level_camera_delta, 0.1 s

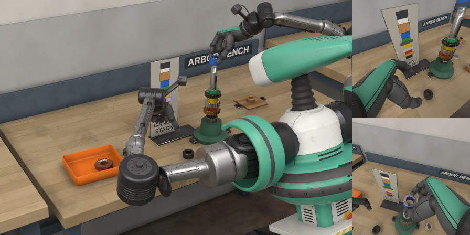R 142 657 1662, -43 87 -24, -49 0 87, 17, tips 15 25 124, 15 70 125, 6 45 63, -10 43 56, -22 42 51. L 6 823 1512, 46 87 19, 37 1 -93, 68, tips 15 -5 124, 24 -88 125, 6 -89 125, -10 -40 66, -22 -39 60. Base. Camera 957, 1 47 88, 100 -2 0

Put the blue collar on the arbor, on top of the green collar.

R499508500500499500485t502522494i503479494m500500500r500499500l500500500 L500500500500500500499t500500500i500500500m500500500l500500500 B500500500
